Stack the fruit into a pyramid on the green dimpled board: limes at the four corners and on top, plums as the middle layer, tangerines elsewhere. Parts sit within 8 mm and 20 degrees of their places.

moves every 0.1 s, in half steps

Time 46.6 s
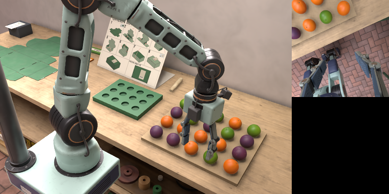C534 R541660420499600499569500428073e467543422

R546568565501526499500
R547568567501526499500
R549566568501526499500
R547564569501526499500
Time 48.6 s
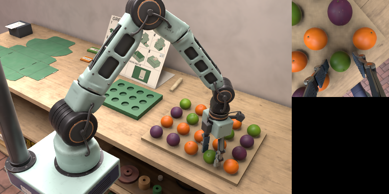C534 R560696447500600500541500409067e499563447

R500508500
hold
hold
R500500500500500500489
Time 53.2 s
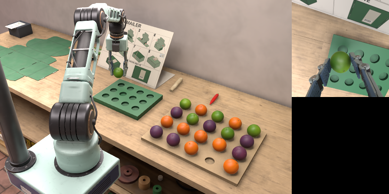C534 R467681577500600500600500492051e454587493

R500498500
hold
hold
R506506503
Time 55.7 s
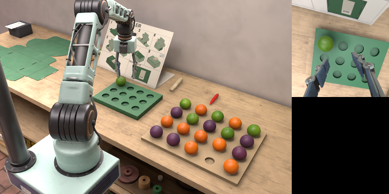C534 R479677563500600501598500482066e457576486

R557494408497526500500
R557500408497526500500
R558502409497526500500
R555500409500524500500
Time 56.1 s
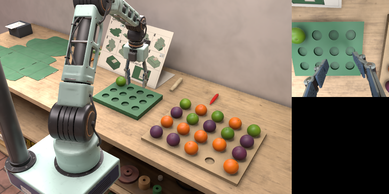C534 R492677542500600500593500463067e460564474

R555500409500524500500
R557500408497526500500e507470460
R555500409497526500500e506476464
R557502408497526500500
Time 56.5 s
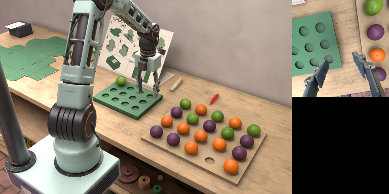C534 R504677522500600501584500445067e463557464

R558500409499526499500
R557500411500524500500
R555500409500524500500
R558500406497526500500
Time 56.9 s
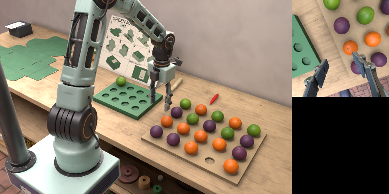C534 R517677501500600501572501430067e466552455

R557500411497526500500
R557502408499526499500
R557504408500526500500
R557508408500526500500
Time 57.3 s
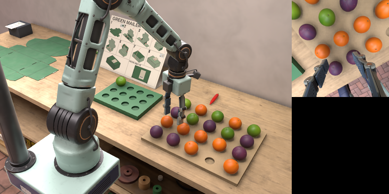C534 R530678481500600501556501417067e471550449

R555514412499524499500
R554520414497522500500
R551526419497518500500
R541526437500512500500
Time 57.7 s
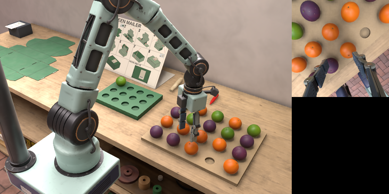C534 R541683463500600500543500410067e478552447

R527522454
R513514477499502499500
R505504494
hold
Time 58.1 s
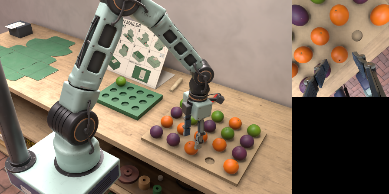C534 R544685458500600500541500409067e483553446

R500500500
R499502501
R500516503
R502530504
R503540503
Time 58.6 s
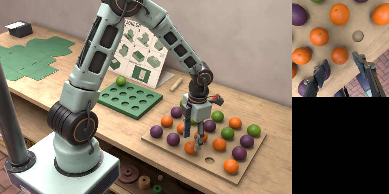C534 R544688459500600500541500409067e484555448

R503542503
R501534501
R499524501501500499493
R497514500
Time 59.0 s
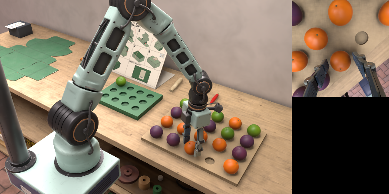C534 R544696459500600500541500409066e489558450

R500506500
R500502500
hold
R500500500500500500488
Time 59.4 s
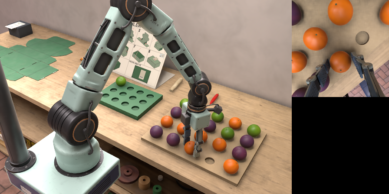C534 R544697459500600500541500409060e489558450

hold
hold
hold
hold
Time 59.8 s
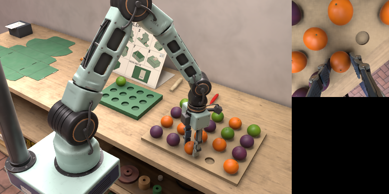C534 R544697459500600500541500409051e489559450

hold
R500476500e484490499
R499452501e469480492
R489434517500496500500
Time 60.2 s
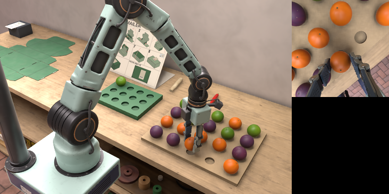C534 R544690459500600500542500409051e486556449

R478428537500492500500
R465440563500484500500
R454462581499474501500
R449484589499468501500
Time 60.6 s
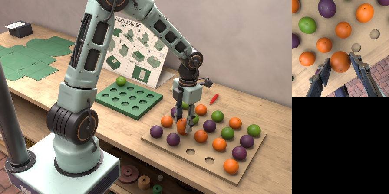C534 R535679474500600500555500417051e475551448

R449494589500464500500
R449498592500464500500
R449500592501464501500
R447502591501464501500
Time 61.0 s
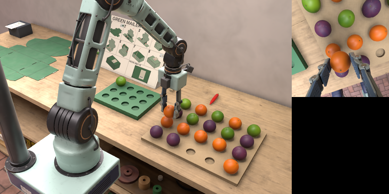C534 R524679495500600500576500435051e471552453

R449500589501462501500
R447500591501462501500
R449500592500464500500
R449498589500464500500
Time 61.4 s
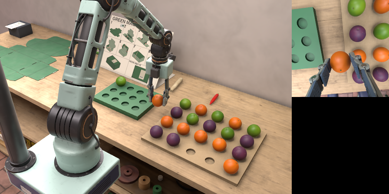C534 R512679515500600499591500459051e468555460

R448498594503464500500
R449500592503464500500
R449500592501462501500e486528544
R449500589501464501500
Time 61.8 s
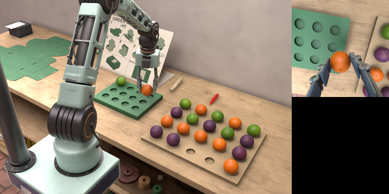C534 R501678535500600500599500486051e466561469

R447500591503464500500
R449504589503464500500
R449506592501464501500
R449510592500466500500
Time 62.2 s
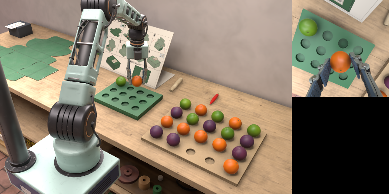C534 R490679555499600500599501514051e464570479

R453512585501472499500
R458512571503482500500
R470512549501490501500
R487506526
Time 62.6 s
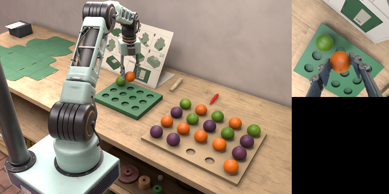C534 R482682569500600499597501526051e462581489

R497502509
hold
hold
hold
hold
